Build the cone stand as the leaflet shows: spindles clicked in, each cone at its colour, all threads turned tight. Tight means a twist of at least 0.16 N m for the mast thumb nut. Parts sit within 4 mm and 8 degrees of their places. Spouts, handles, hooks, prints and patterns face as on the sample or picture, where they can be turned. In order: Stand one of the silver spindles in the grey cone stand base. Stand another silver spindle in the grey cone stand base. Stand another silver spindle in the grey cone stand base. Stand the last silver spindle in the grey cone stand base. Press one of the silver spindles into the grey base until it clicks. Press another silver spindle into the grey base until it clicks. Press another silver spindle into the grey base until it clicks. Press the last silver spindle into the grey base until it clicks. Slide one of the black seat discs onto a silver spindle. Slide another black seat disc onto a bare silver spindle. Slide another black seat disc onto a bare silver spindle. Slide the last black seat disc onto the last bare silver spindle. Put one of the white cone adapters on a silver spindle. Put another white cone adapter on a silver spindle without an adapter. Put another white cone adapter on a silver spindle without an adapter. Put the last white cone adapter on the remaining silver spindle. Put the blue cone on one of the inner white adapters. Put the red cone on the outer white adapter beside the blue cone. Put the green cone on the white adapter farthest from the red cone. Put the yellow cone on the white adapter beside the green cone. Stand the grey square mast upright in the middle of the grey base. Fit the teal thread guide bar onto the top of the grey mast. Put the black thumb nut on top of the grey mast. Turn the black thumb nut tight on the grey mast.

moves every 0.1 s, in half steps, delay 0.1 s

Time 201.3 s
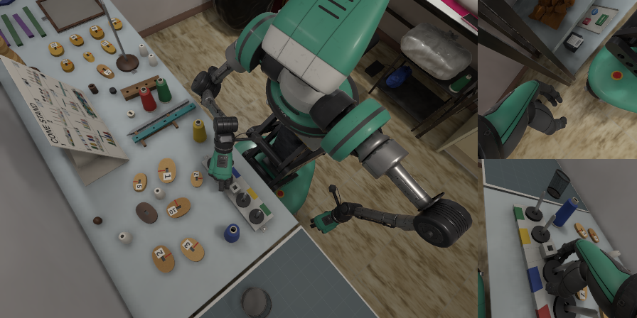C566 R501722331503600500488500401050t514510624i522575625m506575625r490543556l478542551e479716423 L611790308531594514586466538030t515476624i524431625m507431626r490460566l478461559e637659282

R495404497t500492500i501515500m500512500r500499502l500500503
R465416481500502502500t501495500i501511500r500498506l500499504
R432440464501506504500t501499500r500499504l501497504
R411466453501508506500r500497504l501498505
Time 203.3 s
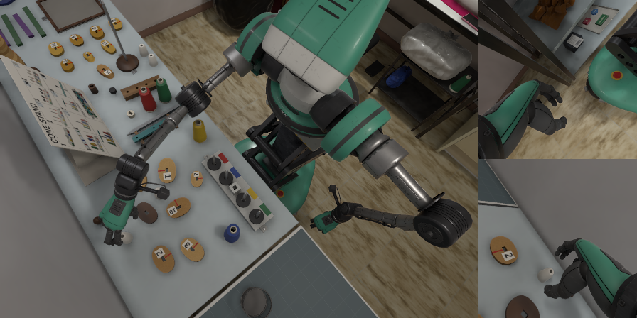C566 R425710281490598481458479412068t515505624i523588625m506588625r490540566l478539559e473687386 L611790308531594514586466538030t515476624i524431625m507431626r490460566l478461559e637659282

R480526486492506502500
R493518495497504503500
R498510498
hold
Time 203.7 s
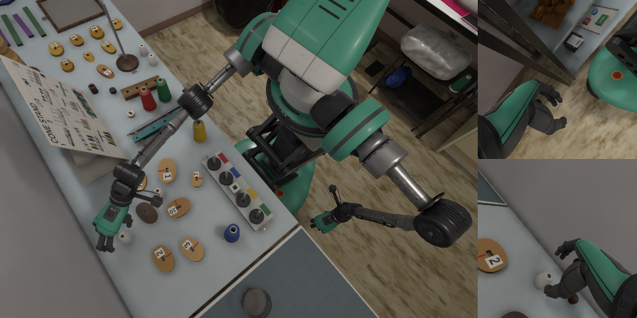C566 R421714278488597477455475414068t515505624i523588625m506588625r490540566l478539559e474687385 L611790308531594514586466538030t515476624i524431625m507431626r490460566l478461559e637659282

hold
hold
R499522504t500505500i500495500m500495500
R496546509500500498500
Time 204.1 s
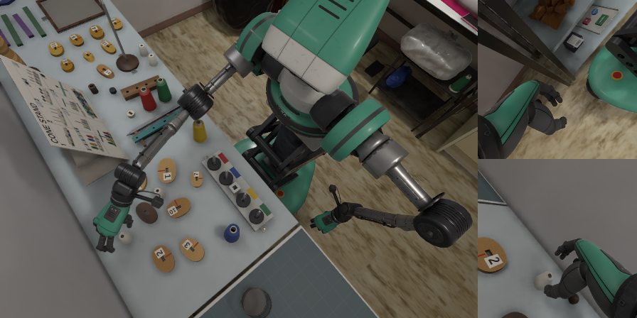C566 R421715278488597477455474414067t515505624i523588625m506588625r490540566l478539559e474688385 L611790308531594514586466538030t515476624i524431625m507431626r490460566l478461559e637659282

R494554510t500505500i500495500m500495500
R497542503t500505500i500495500m500496500
R500532500t500503500i500498500m500499500
R500524500t500507500i500496500m500497500r500500499l501500499
